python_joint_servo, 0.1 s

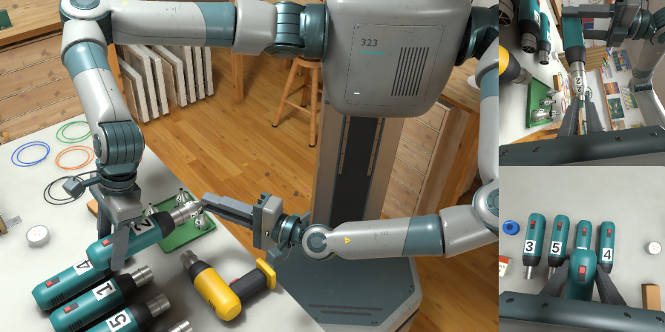R joints -46 104 36 111 -101 74 84, 525 -572 947, 17 -20 -96, -76 -65 0, 54. L joints 69 -5 -106 84 19 24 -42, 377 -395 952, -38 -92 0, -1 1 100, 14. Torso joints 694. Camera 1108 -246 1724, -74 -6 -67, -7 100 -1
right.servo_j([-0.798, 1.811, 0.626, 1.944, -1.762, 1.296, 1.461])
right.gripper.move(0.054)
left.servo_j([1.212, -0.088, -1.843, 1.458, 0.329, 0.414, -0.730])
left.gripper.move(0.014)
torso.move(0.694)

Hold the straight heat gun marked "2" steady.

right.servo_j([-0.796, 1.811, 0.628, 1.942, -1.755, 1.299, 1.457])
right.gripper.move(0.045)
left.servo_j([1.212, -0.096, -1.844, 1.443, 0.328, 0.421, -0.727])
left.gripper.move(0.000)
